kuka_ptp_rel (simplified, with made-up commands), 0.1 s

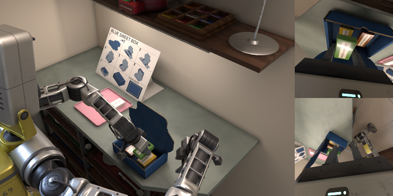R joints 106 70 -102 90 -61 86 -117, 439 -333 160, -2 42 -91, -70 -66 -29, 40. L joints 91 -13 -94 81 -115 88 95, 430 -152 100, 44 0 -90, -1 100 0, 50. Torso joints 329. Base. Camera -79 -704 983, 54 56 -63, 72 -69 0

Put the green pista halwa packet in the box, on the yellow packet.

R: PTP_REL {A1 -0.02, A2 -0.02, A3 0.00, A4 -0.07, A5 0.02, A6 0.02, A7 -0.05}
L: PTP_REL {A1 -0.84, A2 0.00, A3 -0.83, A4 -0.48, A5 -0.69, A6 -0.86, A7 -0.07}
L: GRIP(45.9)
